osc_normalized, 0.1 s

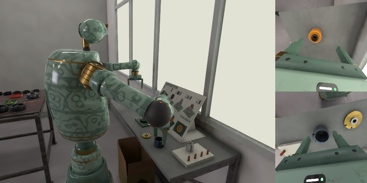R 375 -252 906, 0 -1 -100, -5 100 -1, 76. L 498 422 1020, 0 0 -100, 95 -31 0, 110. Base. Camera -45 -941 1404, 37 89 -28, 92 -38 1

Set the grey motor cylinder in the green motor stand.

[-0.003, 0.002, -0.028, 0.000, 0.000, 0.000, -0.38, 0.000, 0.000, 0.000, 0.000, 0.000, 0.000, -1.00, 0.000, 0.000, 0.000]
